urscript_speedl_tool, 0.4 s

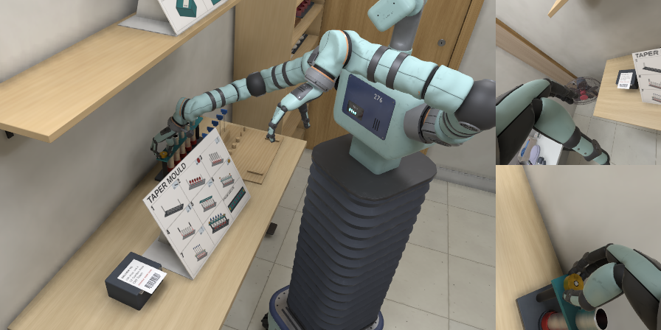R -264 940 1263, 1 100 0, -98 1 -19, 20, tips 12 23 104, 21 55 105, 4 56 105. L 117 515 802, 0 100 0, 86 0 51, 81, tips 13 10 103, 18 -89 104, 3 -90 105. Base. Camera 1067, 3 61 79, 100 -5 0

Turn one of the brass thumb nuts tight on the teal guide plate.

speedl(in_tool([-0.002, 0.003, -0.001, -0.01, 0.01, 2.16]), a=5) # right
rq_move(233) # right
set_thumb([-0.006, -0.048, 0.026]) # right
set_index([0.003, 0.024, 0.009]) # right
set_middle([0.001, 0.024, 0.012]) # right
speedl(in_tool([-0.002, 0.000, 0.000, 0.00, 0.00, 0.00]), a=5) # left
rq_move(0) # left
set_thumb([0.000, 0.000, 0.000]) # left
set_index([0.000, 0.000, 0.000]) # left
set_middle([0.000, 0.000, 0.000]) # left
set_base([0.000, 0.000, 0.000])
